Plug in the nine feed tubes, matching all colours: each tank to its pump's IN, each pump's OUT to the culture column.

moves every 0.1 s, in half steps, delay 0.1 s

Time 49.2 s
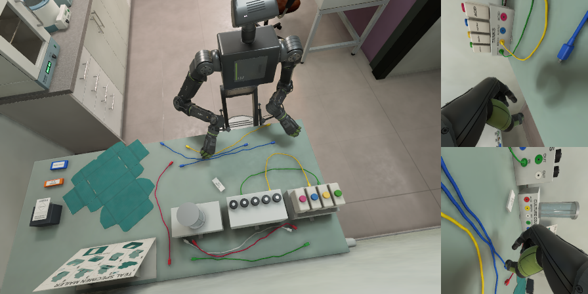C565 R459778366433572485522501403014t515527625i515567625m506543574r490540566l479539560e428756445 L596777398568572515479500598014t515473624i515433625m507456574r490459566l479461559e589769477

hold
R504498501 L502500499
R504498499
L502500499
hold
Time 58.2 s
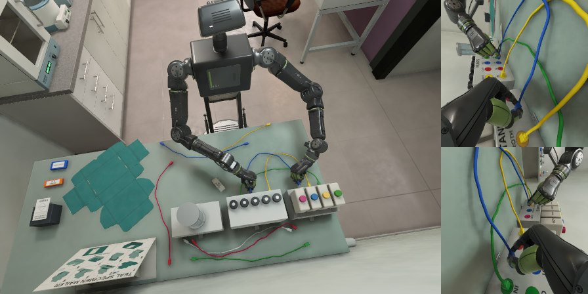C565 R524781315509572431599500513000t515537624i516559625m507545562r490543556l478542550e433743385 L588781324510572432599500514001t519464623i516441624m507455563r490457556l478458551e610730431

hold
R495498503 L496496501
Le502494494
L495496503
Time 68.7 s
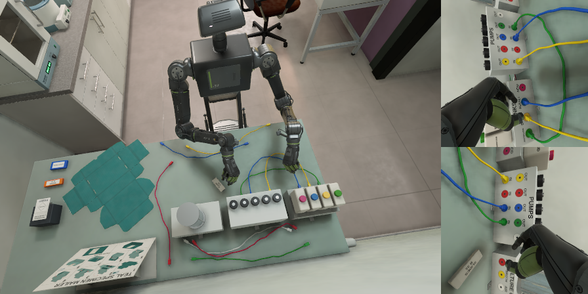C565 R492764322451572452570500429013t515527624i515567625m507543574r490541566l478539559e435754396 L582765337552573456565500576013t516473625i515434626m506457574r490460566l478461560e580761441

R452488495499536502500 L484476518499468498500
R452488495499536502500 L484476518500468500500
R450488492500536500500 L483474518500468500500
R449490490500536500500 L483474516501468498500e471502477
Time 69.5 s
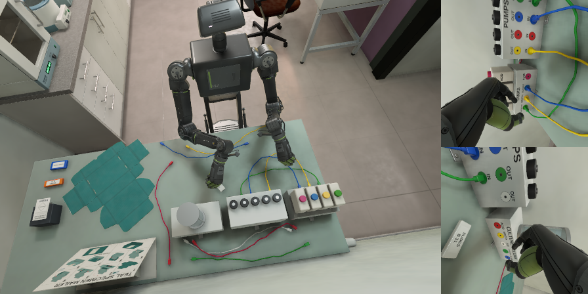C565 R469760319432572485522501403013t515527624i515567625m507543574r490541566l478539559e440752393 L576756345567572486521500598013t516473625i515434626m506457574r490460566l478461560e566764434

R449496490500534500500 L479484515501468498500e493488465
R449496490500534500500 L475490516501468498500e481492470
R449496490500536500500 L473498515498468499500
R446498491499536502500 L478508511498470499500
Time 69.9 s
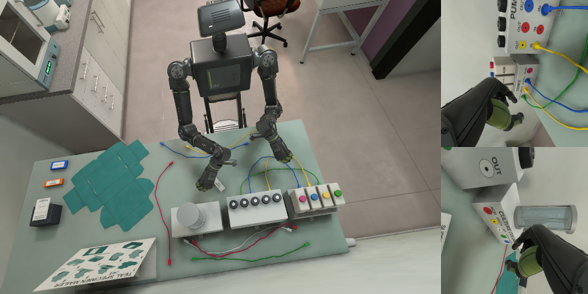C565 R460760317431572501499501400013t515527624i515567625m507543574r490541566l478539559e441749390 L572753349569572501500499600013t516473625i515434626m506457574r490460566l478461560e564762427

R448500492499536502500 L484520506500470500500
R452502493500534500500 L489524503500470500500
R455506496500530500500 L496524501501474498500
R462512504500520500500 L498524501501484498500
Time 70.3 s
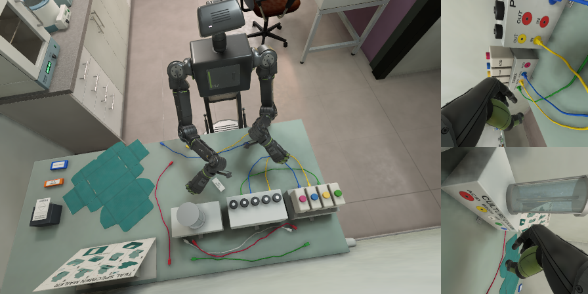C565 R447760315435572522469501405013t515527624i515567625m507543574r490541566l478539559e442746387 L568758350567572518474500597013t516473625i515434626m506457574r490460566l478461560e556761424

R472518511500508500500 L498524501500492500500
R485512510 L499514504
hold
R499498502
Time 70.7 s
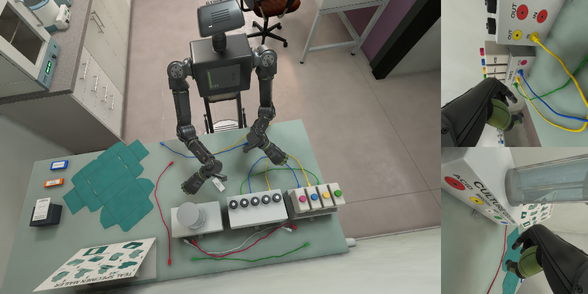C565 R442763317436572526463501407013t515527624i515567625m507543574r490541566l478539559e440746388 L567762351566572522468500595013t516473625i515434626m506457574r490460566l478461560e554762424

hold
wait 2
L501498502
R501496504
L501498502
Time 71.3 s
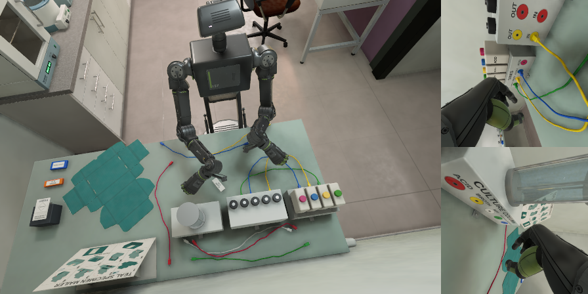C565 R442763317436572526463501407013t515527624i515567625m507543574r490541566l478539559e439746388 L568762351566572522468500595013t516473625i515434626m506457574r490460566l478461560e554762424

hold
hold
hold
B494500500
B483500500
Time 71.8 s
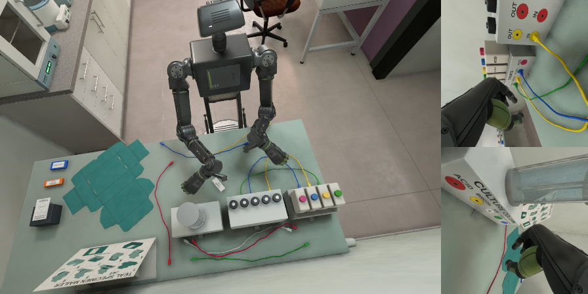C565 R442763317436572526463501407013t515527624i515567625m507543574r490541566l478539559e439747388 L568762351566572522468499595013t516473625i515434626m506457574r490460566l478461560e554762424

B470500500
B459500500
B450500499
L500496506498500499500 B443500499
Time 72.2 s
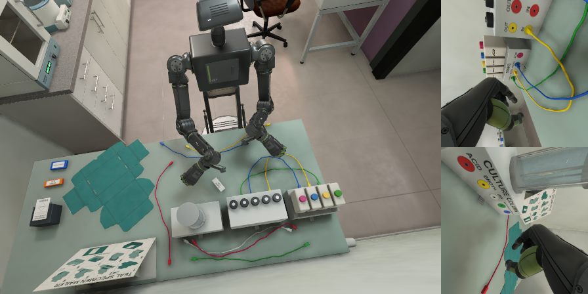C565 R441763328436572527463501407013t515527624i515567625m507543574r490541566l478539559e437747400 L566762362566572523468499595013t516473625i515434626m506457574r490460566l478461560e553762436

B439500500
L501500498 B437500500
B438499500
B440499499
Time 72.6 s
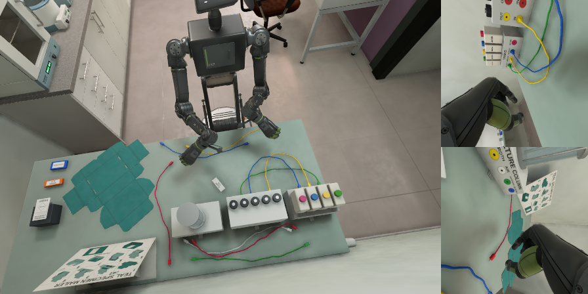C565 R437763355436572526463501407013t515527624i515567625m507543574r490541566l478539559e434747426 L563762389566572522468500595013t516473625i515434626m506457574r490460566l478461560e549762463

R500500500500502500500 B445500499
B453500500
B463500500
B474500500
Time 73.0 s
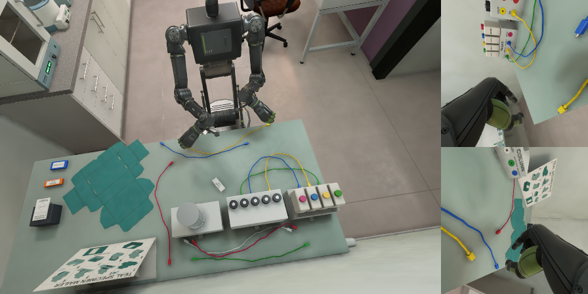C565 R433763382436572527462501407013t515527624i515567625m507543574r490541566l478539559e431746450 L559762416566572522469500595013t516473625i515434626m506457574r490460566l478461560e546762486

B486500500
hold
hold
hold
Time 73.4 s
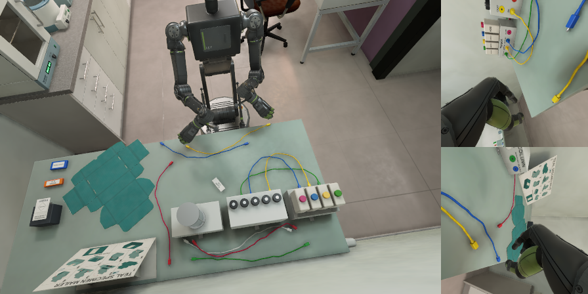C565 R432763387436572527462501407013t515527624i515567625m507543574r490541566l478539559e430746457 L558762420566572522469500595013t516473625i515434626m506457574r490460566l478461560e545762494

hold
hold
R498494506
hold
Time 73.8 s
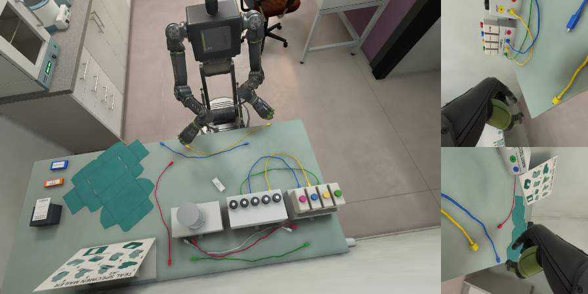C565 R433763386436572527462501407013t515527624i515567625m507543574r490541566l478539559e430746457 L558762420566572522469500595013t516473625i515434626m506457574r490460566l478461560e545762494

hold
hold
hold
R503526505500498500500 L499528502
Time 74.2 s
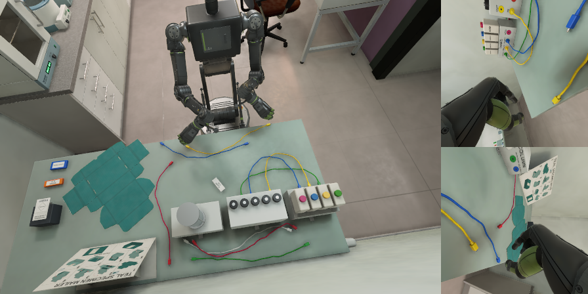C565 R432763386436572527462501408013t515527624i515567625m507543574r490541566l478539559e430746457 L558762420566572522469500595013t516473625i515434626m506457574r490460566l478461560e545762494

R505556505498496501500 L497560503
R507578506498494501500 L498582501500502500500
R507584504498494499500 L498588499
R507578504 L499584502
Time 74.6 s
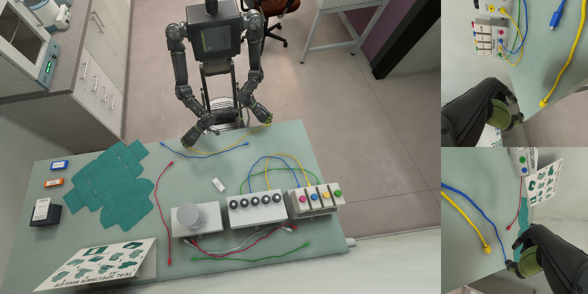C565 R433777387435572525465500406013t515527624i515567625m507543574r490541566l478539559e431750461 L558776420566572522469500595013t516473625i515434626m506457574r490460566l478461560e544764499

R505566504 L499570502e515504514
R504550501 L499554502e526498503
R501536502 L500538500e516498500
R499518502 L499518502
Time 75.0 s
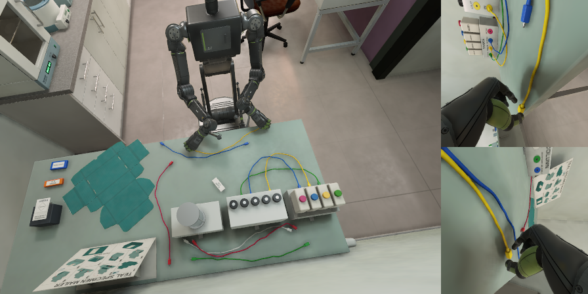C565 R435791387435572524466500406013t515527624i515567625m507543574r490541566l478539559e433752464 L557791420566572522469500595013t516473625i515434626m506457574r490460566l478461560e547765502

R499504502
R499500502500500500500t501501500 Li500499500
Rt502505499i501496499m500501499r500500499l501500499
Rt502510498i501492498m500500497r500500497l501500497 Lt500494500i501506500
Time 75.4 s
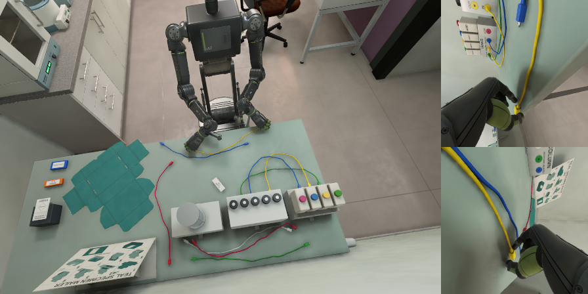C565 R435792387435572524466500406013t514527624i515567625m507543574r490541566l478539559e433752464 L557792420566572521469500595013t516473625i515433626m506457574r490460566l478461560e547765503

R499498502t502514497i502488497
Rt502511497i502489497m500500497r500500497 Li501507500
R499496504t501508498i501492498m500500497r500500497l500500498 Lt500495500i501508500
Rt501503499i500496499m500500497l500500498 Lt499495500i501508500
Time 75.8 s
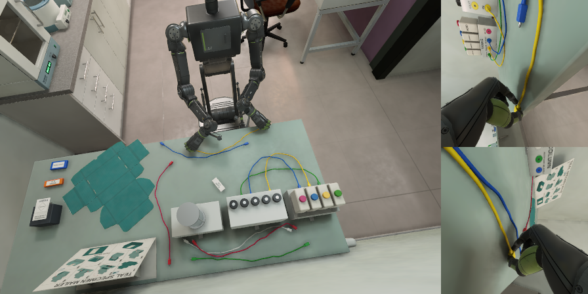C565 R435792387435572524466500406001t515536623i516560623m507543571r491540563l479540556e433752464 L557792420566572521469500595006t516468625i515437626m506457574r490460566l478461560e547765503

Rt500499500i499500500m500500497r499500497l500500498 Lt499495500i501509499
Rm500500497r499500497l500501498 Lt500497499i501507498
Rt500502500i500499500r500501498 Lt501491497i502511496m500500499r500500498l501499498
Rm500501498 Lt502486495i503516494m500500497r500500497
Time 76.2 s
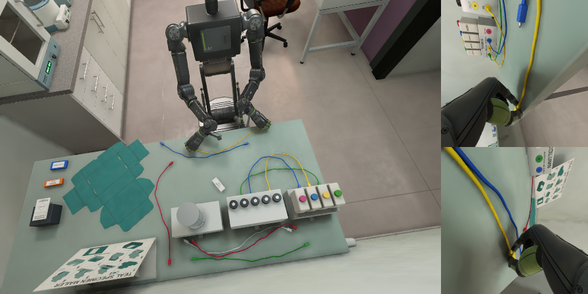C565 R434792387435572524466500406003t515534623i516561624m507543566r490540559l479540554e433753464 L557792420566572521469500595002t515466625i516442627m506457574r490460566l478461560e547765503

Lt502484494i503517494l501500497
Ri500497500r499501499 Lt502484495m500500497r500500497l501500497
R500492500t501504499i501496499 L499496502t502481493i503520492m500500497r500500497
R500468500500498500500t500507498i501492498l500501499 L499472502500502500500t503474489i505528487m500500497r500500497l500500498
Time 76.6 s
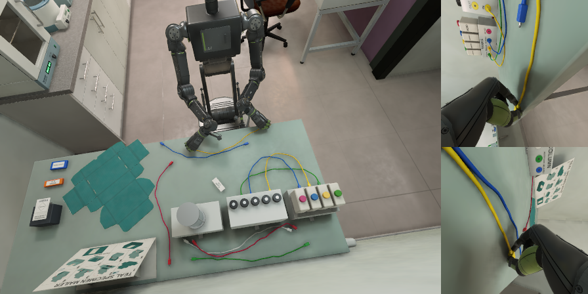C565 R434792387435572524466500406003t515535623i516561624m507544565r490542558l479541553e433753464 L557792420566572521469500595000t515464624i516442626m506456571r490460562l479461556e547765503

R501440502500494500500m500500499r500501498 L499440502500504500500t503476490i505525489m500500497r500500497l500500498
R503418503500492500500t501508498i501492498l500501498 L498414501500506500500t502483494i503518493m500500497l500500498
R503404503500490500500t501509498i501492498m500501498 L495402503500508500500t502487496i503515495m500500497r500499497l500499498
R508396500500486500500r500501499 L491396502500512500500m500500497l500499498
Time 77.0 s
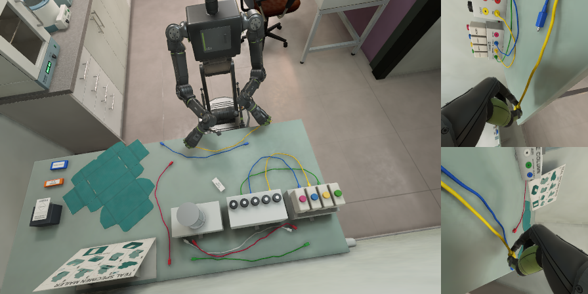C565 R435778387434572521470500405001t515536623i516560624m507544564r490542557l478542552e431752463 L557778420567572519473500596000t515464624i516442626m506456567r490460559l479461554e548765501

R512396501500482500500t502510497i502490497e484480477 L486396498500516500500m500500497l500499498e511482461
R518402503500474500500t501509497i501491497 L483398495500522500500r500499499
R522414504499468502500t502511496i502489496 L481404493502526501500m500499498r500499499l500499499
R525430509499466502500t501510497i501490497 L480416488502528501500
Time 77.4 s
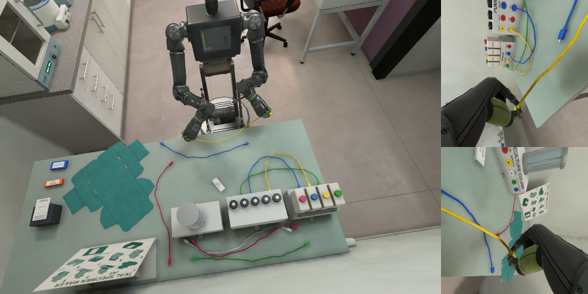C565 R438756386431572509487500401001t515536624i516559624m507545563r490543556l478542551e427749459 L554756418569572508487500599001t515465625i517442627m506456564r490459557l478459552e550761494

R528446512502466501500 L479430486500530500500r499499499l500499499
R529462514502464501500 L480442484500530500500r499499499
R531476517500464500500 L481452480500530500500
R530488519500464500500 L481462478500530500500
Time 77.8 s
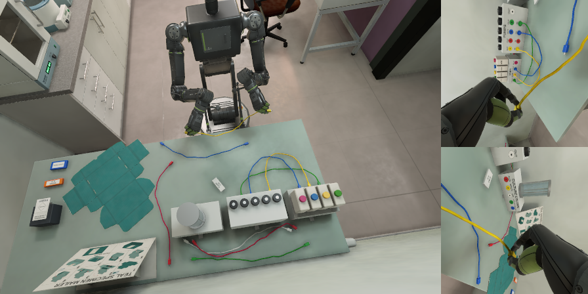C565 R444746388431572490514500401001t514536624i516559625m507545563r490543556l478542551e424748459 L550741414569572493510500599001t515465625i517442627m506455563r490458556l478458551e551757486

R530496519500464500500 L483470479500530500500
R530498519500464500500 L483470479500532500500e526480482
R530498521501466498500 L483472479500532500500e541474480
R526496518501468498500 L486474482499528502500t503484495i501516494r500499500e540474482
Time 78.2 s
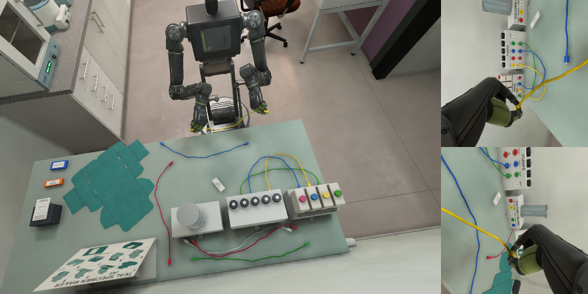C565 R451745391436572471541500409001t514536624i516559625m507545563r490543556l478542551e420750462 L545735408566572477534500594001t515465625i517442627m506455563r490458556l478458551e554753482

R523498515500472500500 L488478484499522502500t503486495i501515494e525480486
R514498510500484500500 L492486492500514500500
Li503514495
Li502514495
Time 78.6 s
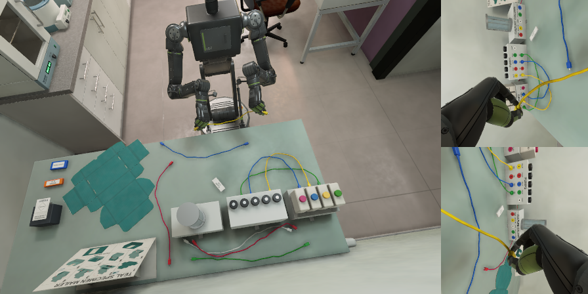C565 R456745393442572462556500417001t514536624i516559625m507545563r490543556l478542551e417751464 L543731405562572467547500588002t516465625i516443626m506455563r490457556l478458551e560749479

hold
hold
hold
B502500500
B509499500
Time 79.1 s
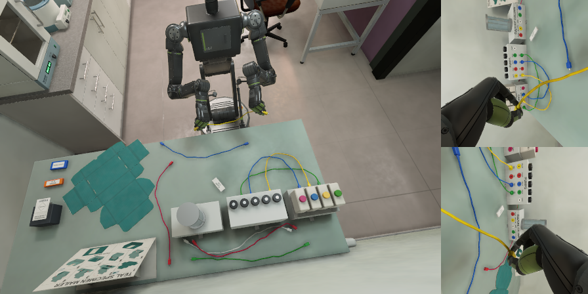C565 R456745393442572462555500417001t514536624i516559625m507545563r490543556l478542551e417752464 L543731405561572467547500588002t516465625i516443626m506455563r490457556l478458551e560749479

B519498500
B529498500
B537497500
B543496500
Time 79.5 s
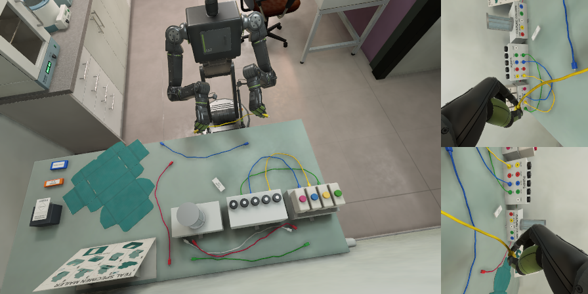C565 R456744386442572461555500417001t514536624i516559625m507545563r490543556l478542551e418751457 L543731398561572467547500588002t516465625i516443626m506455563r490457556l478458551e560749471

B548496500
B551496500
B552495500
B551495500
